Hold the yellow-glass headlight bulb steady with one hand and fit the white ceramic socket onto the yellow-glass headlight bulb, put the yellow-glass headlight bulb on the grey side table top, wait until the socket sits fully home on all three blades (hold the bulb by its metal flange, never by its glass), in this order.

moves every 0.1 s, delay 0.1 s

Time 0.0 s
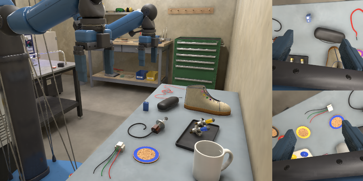C520 R471540394500600500559500581094e400501423 L515551492500600500559500580094e443517519

hold
B501500500
B503500500
R500500500 L500500500 B506500500
B509500500
B513500500
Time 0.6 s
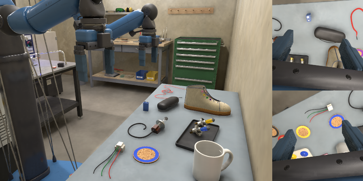C520 R472540393500600500559500581094e401501422 L515551492500600500559500580094e445517518

B516500500
B518500500
B520500500
B523500500
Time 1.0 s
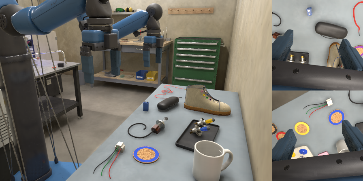C520 R478540389500600500559500581094e406501418 L521551487500600500559500580094e450517514

B525500500
B527500500
B529500500
B530500501
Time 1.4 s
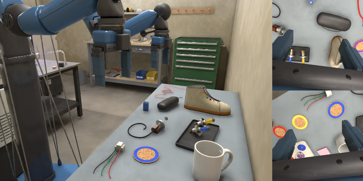C520 R486540383500600500559500581094e415501412 L530551481500600500559500580094e459517508

B531500501
B532500500
B533500500
B533500500
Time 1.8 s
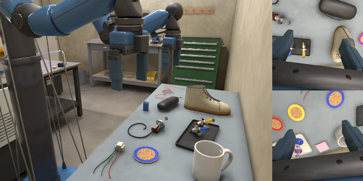C520 R498540374500600500559500581094e426501404 L541551473500600500559500580094e470517500

B533500500
B533500500
B533500500
B532500500
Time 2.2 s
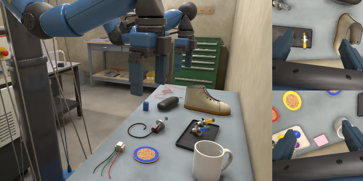C520 R508540367500600500559500581094e438501395 L551551465500600500559500580094e482517491

B530500500
B529500500
B527500500
B525500501
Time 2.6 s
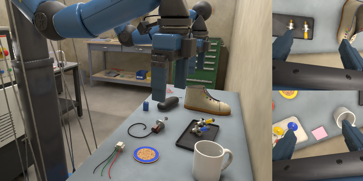C520 R521540358500600500559500581094e449501387 L564551456500600500559500580094e493517483

B523500501
B521500500
B519500500
B516500500
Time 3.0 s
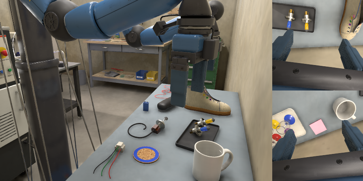C520 R529540352500600500559500581094e457501381 L572551450500600500559500581094e501517477

B513500500
B510500500
B507500500
B504500500
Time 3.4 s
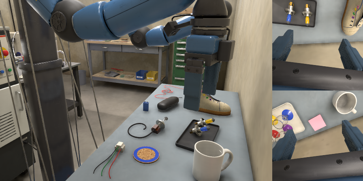C520 R535540348500600500559500581094e462501377 L577552447500600500559500581094e506517473

hold
hold
R492506507501493499460 L499504499500499500463
R486514513503485498460 L498510497
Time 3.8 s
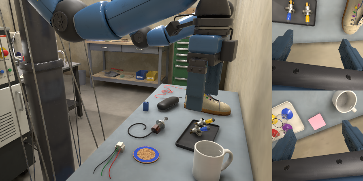C520 R535540347500600500559500581094e463501376 L578551446500600500559500581094e507517473

R484517515504483498460 L498512497501499501500
R484516515504483497500 L498511497501498501500
R484516516503483497460 L498511496500498501500
R484517516503483498472 L498512497500498501500
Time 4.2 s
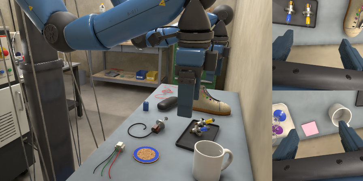C520 R529547354503600505538494592074e455508380 L577556445499600501557500582094e506518473

R484517516503483498500 L499511497
R484516515504483497500 L498511497501499501500
R484516515504483496500 L498511497501498501500
R484516515503484496500 L499511497
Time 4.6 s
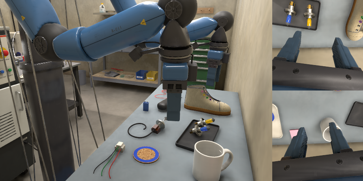C520 R522554361505599511512488599046e447515383 L577561443497600502555500583058e506518472

R484516515503484496500 L499511497500498500500
R484516516503483496500 L498511497500498501500
R484516515503484496500 L498511497
R484517516503484496500 L499511497500499500500
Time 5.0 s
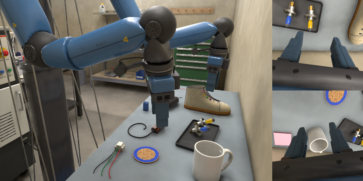C520 R515562367507598517486484598046e438520387 L576567442496600502553500585057e505518472

R484516515502484495500 L498511497501498501500
R484516515502483494500 L498511497501498501500
R484516515503483494500 L499511496
R484516515502484495500 L498511497500498501500
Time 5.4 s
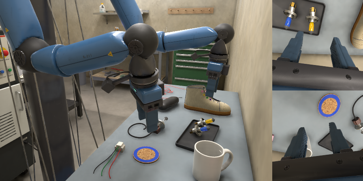C520 R508569374510597523460483590046e428524391 L576572441495600503551500586057e506517471

R483516516502484494500 L498511497
R484516516502484494500 L499511497500498500500
R484516515502484494500 L499511497501498500500
R484516515502484493500 L499511497501499501500
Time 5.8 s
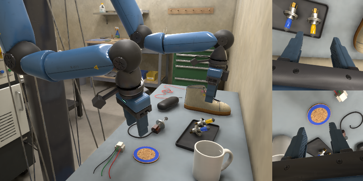C520 R500576381512595529437485576046e420526394 L575577439494600503548501587057e506517470

R484516515502485493500 L499511497500499501500
R484516515502485493500 L498511496500498501500
R484516515502484493500 L498511496
R484516516501484492500 L498511497501498500500
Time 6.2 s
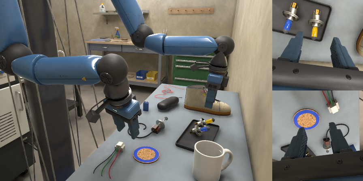C520 R493584388514593535420490559046e411527398 L574582438492600504546500589057e507516469

R484516516501485492500 L498511497501498501500
R484515514502486493500 L499510497500499501500
R490509508501491496500 L500506499
hold
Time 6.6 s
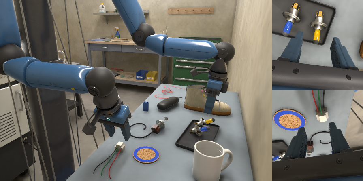C520 R486591395516590540407499538046e404528401 L574587436491599505544500590057e508515468

L500500500
hold
R500502501 L499502500
R498513504 L496514502500499500500
R497525507 L494527504
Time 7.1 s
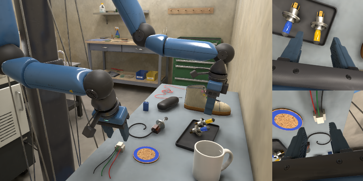C520 R486592395516590541406500535046e403528401 L574588436491599504544500590057e508515468

R498528508 L495531504
R500525506 L497528502
R501519504500500500500 L498521501
R501512503 L498514501
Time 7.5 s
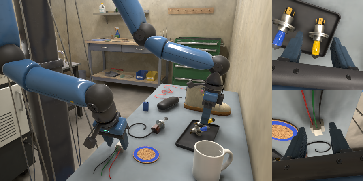C520 R485603399515590541406500535046e404528400 L571601438490599504543500590057e509515467

R501506501 L499507500
hold
hold
R499499500500500500460 L500499500500500500460
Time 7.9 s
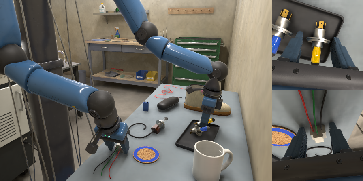C520 R486607399515590541406500535046e405528400 L571605438491599504543500590057e511514467

R499500500500500500460 L500499500500500500460
R500500500500500500460 L500500500500500500460
hold
R500499500500500500469 L500500500500500500460
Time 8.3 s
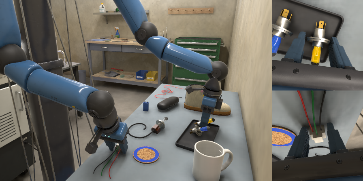C520 R485607399515590541406500535031e405528400 L571604438491599504543500590045e511514467

L500500500500500500490
R500499500 L500499500500500500490
R500494501 L500493500500500500490
R500486501 L500486500
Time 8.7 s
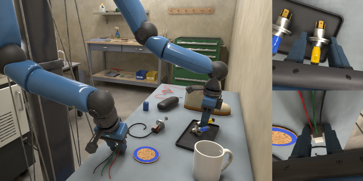C520 R485606399515590541406500535029e405528400 L571604438491599504543500590044e511514467

R500476500 L500476500
R499470500 L499470501
R499480500 L499479501
hold
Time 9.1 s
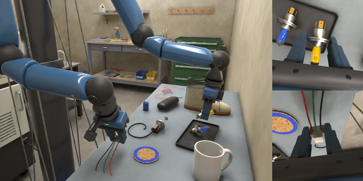C520 R485596399516590541406500535029e402528401 L571594438491600504544500590044e507516469

hold
R501500500
hold
hold
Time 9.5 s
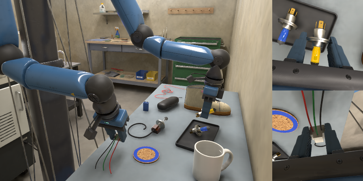C520 R485595399515590541406500535029e402528401 L571593438491599504544500590044e506517469

hold
hold
R499498495500505498500 L487484492498495501500
R499497491499510495500 L475469483496490503500
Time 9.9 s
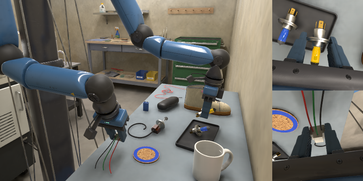C520 R485595399516590541407500536029e402528401 L570592437490599504542501591044e506517469

R497496490499512494500 L466470479495487504500
R497496490499512494500 L461478477495486505500
R498496489499512494500 L459490476495485507500
R498496489499512494500 L459500474495485508500
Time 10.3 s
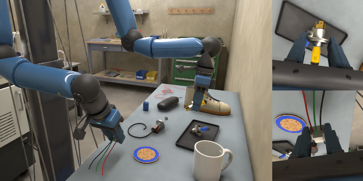C520 R484594394531588535415509552029e395527404 L555581428485599494523509597044e496521471

R499496489499512494500 L460504474495485508500
R499497489499512494500 L460505474495485508500
R497497490499512494500 L460505475494485508500
R497496490499512494500 L459504475494485507500
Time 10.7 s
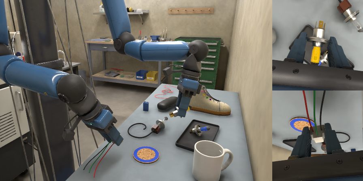C520 R484592389544585527427516567029e388526408 L538583417476596483499518598044e488524473

R497496489499512495500 L459504475495485507500
R497496489499512495500 L460504474495485507500
R498496489499512494500 L461504474494485508500
R501495491499512494500 L461504475494485508500
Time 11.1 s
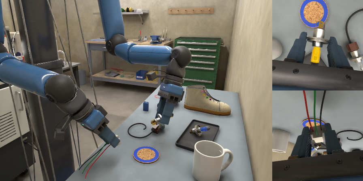C520 R482591385555582517443523579029e383525412 L520585405472591470475523594044e479526477

R509495499499508496500 L461505475495485507500
R517495508 L464504476495486507500
R518496511500501500500 L478502485496491504500
R514497509
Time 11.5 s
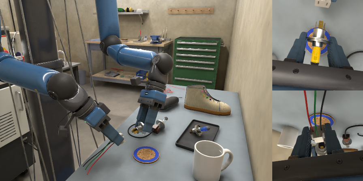C520 R487588385561579510452526583029e380524411 L504586395470585458453526585044e472528482

R507499505
L501500500500500501500
hold
hold
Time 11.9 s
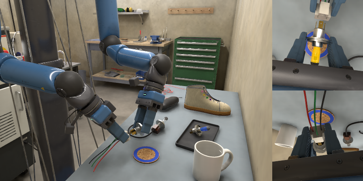C520 R490588387560579510452526584029e382525409 L503587395470585456452526584044e471528482

R502498500
R505497501499500500500
R506498502
R504499503
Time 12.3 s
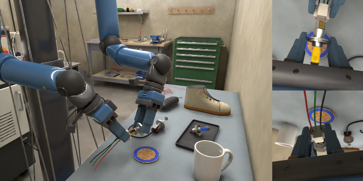C520 R491587387561579509452527584029e382525408 L503586395470585456452526584044e471528482

R503499502
R503499502
R504499503
R505498503
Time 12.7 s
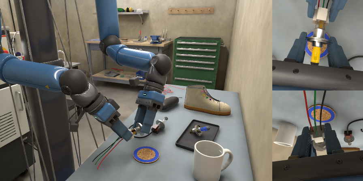C520 R493587388560579509452527584029e383525408 L503587395470585456452526584044e471528482

R506498503
R507498504 L499500500
R507499504501500499500
R508499505501499498500
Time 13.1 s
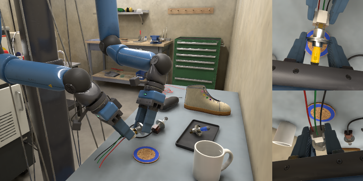C520 R495587389560580509452527584029e384526406 L504586395471585457452526584044e471528482

R508498504500496498500
R508498504500494499500
R507498504502501498500
R506498504504508497500
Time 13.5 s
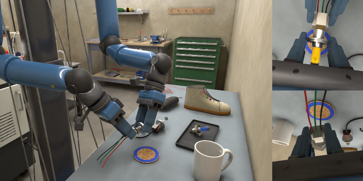C520 R496587390560579511449527581029e385526406 L505586395471586457452526584044e471528482

R506498503502501498500
R506498503499492499500
R506498503500499499500
R506498503503507498500
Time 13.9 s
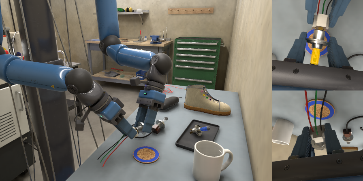C520 R496587391560579511450527582029e385526406 L505586395471585457452526584044e471528482

R506498503501501498500
R506498502498491499500
R507498503500494499500
R508498504502502498500
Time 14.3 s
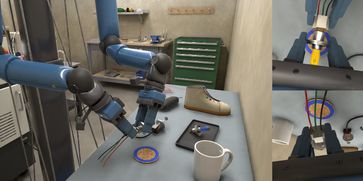C520 R497587391560579512449527581029e386526406 L505586395471585457452526583044e471528482

hold
R506498502501501498500
R504498501
R502499500500500499500 L494500498
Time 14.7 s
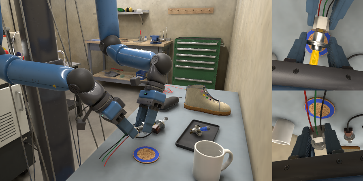C520 R497587391561579510452526583029e385526405 L505586395471585457452526584044e471528482

R498499497500501500500
R494499495499501501500
R494499495499501502500
R495500496
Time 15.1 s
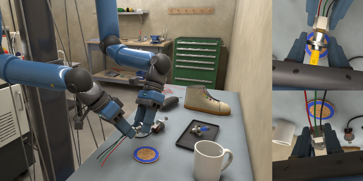C520 R496587390560579510452526584029e385526406 L503586394470585456452526583044e471528482

hold
hold
R499500499
R501500500500500500500
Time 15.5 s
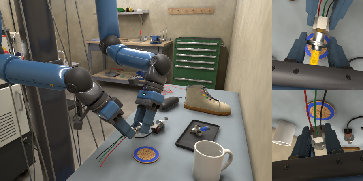C520 R495587390560580510452526584029e384526406 L503586394470584456452526583044e471528482

hold
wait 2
L500500502500501499514
L500500502500501499510
hold
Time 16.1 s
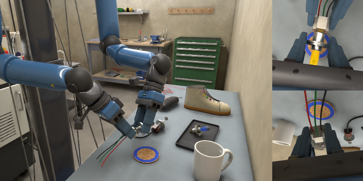C520 R496587390560579510452526584029e385526406 L503586394470585456452527583044e471528482

L500500501
R499499500501499500500 L499499500500500503500
R499498500504497500500 L498496500499500509500
R499498499506496500500 L498495501498500513500
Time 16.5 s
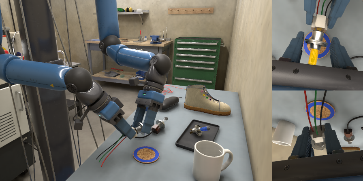C520 R495587390560579510451526583029e385526406 L503586395469584456452526584054e471528482

R499498499506495500500 L498495501497500514500
R499498499506495499500 L498495501497499514500
R498498500506495499500 L498494501497499514500
R498498500506495500500 L498494501497499514500
